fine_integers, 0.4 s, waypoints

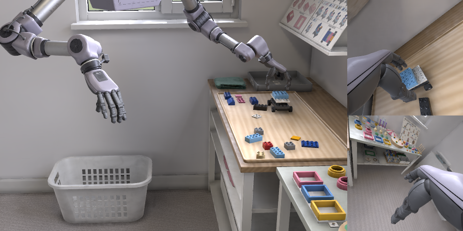R 396 -405 254, 0 0 -100, 100 0 0, 96, tips 15 -12 123, 26 105 124, 5 106 125, -16 106 122, -40 102 103. L 356 587 121, 1 -1 -100, -66 -75 0, 75, tips 15 -2 124, 25 -91 126, 5 -92 125, -11 -40 66, -27 -38 59. Base. Camera 1513 -1212 732, -68 66 -34, 70 72 -1
39593,-40515,25368,-22205,-22213,3,9600,1501,-1205,12306,2592,10543,12444,500,10633,12532,-1610,10618,12174,-3972,10202,10318,35572,58690,12095,29313,-11073,214,7480,1467,-152,12438,2453,-9108,12561,500,-9158,12541,-1129,-3989,6586,-2708,-3781,5950,0,0,0

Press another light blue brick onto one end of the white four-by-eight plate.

39687,-40627,25446,-22205,-22218,-1,9600,1499,-1201,12307,2592,10539,12445,500,10631,12533,-1610,10615,12175,-3972,10200,10320,35675,58567,12058,29316,-11069,210,7448,1463,-109,12439,2483,-9175,12564,500,-9201,12540,-1139,-3980,6586,-2736,-3774,5959,6247,-8984,634
